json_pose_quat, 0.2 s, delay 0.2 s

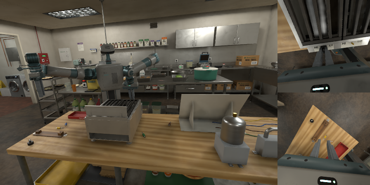R 554 -549 307, 0 0 -100, -100 1 0, 28. L 564 124 166, -19 11 -98, -48 -88 0, 11. Base. Camera 1675 -146 553, -92 28 -27, 30 95 -6
{"right": {"position": [0.554, -0.549, 0.307], "rotation": [0.002, 0.702, -0.712, 0.001], "gripper": 0.028}, "left": {"position": [0.564, 0.124, 0.166], "rotation": [0.029, -0.963, 0.246, 0.106], "gripper": 0.011}, "base": [0.000, 0.000, 0.000]}

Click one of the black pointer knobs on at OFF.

{"right": {"position": [0.563, -0.557, 0.296], "rotation": [0.002, 0.672, -0.740, 0.000], "gripper": 0.036}, "left": {"position": [0.563, 0.124, 0.169], "rotation": [0.029, -0.963, 0.246, 0.107], "gripper": 0.029}}
